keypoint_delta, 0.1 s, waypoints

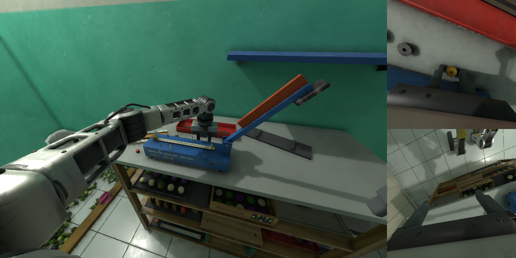R 338 207 74, 0 100 0, -93 0 38, 110. L 49 413 478, 0 100 0, 99 0 -15, 37. Base. Camera 427, 0 56 83, 100 0 0

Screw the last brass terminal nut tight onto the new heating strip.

R500500499500501503499501501 L501500500498500500498499500 B500500500
